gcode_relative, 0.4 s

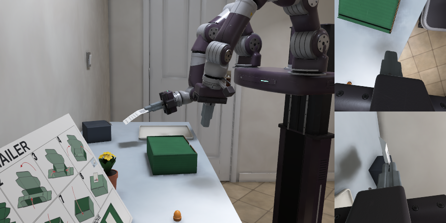R 553 -191 160, 96 -4 -28, 28 -2 96, 0. L 481 209 187, 7 -18 -98, -99 11 -9, 0. Base. Camera 943 1077 413, -35 -92 -19, -94 35 1

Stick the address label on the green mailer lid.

T1 G91 G1 X-48.2 Y80.3 Z9.3 A0.0 B2.8 C-3.2 S0.0
T2 G91 G1 X26.2 Y-5.0 Z-0.6 A-4.4 B-2.1 C-2.9 S0.0
